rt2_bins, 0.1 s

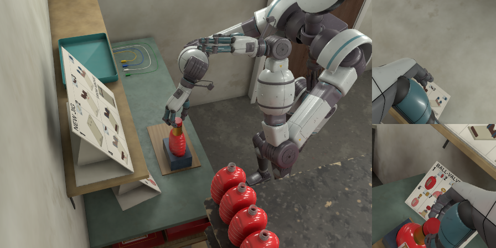R 736 -27 1075, -1 1 -100, 98 21 -1, 34, tips 22 29 153, 34 83 154, 9 84 154. L 633 23 1492, 61 -78 -14, -77 -54 -35, 119, tips 21 14 152, 30 -130 154, 6 -130 154. Base. Camera 1239 911 2188, -34 -59 -73, -88 48 3

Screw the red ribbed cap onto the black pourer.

0 128 128 128 128 128 90 215 128 128 128 128 128 128 128 128 128 128 128 128 128 128 128 0 128 128 128 128 128 128 128 128 128 128 128 128
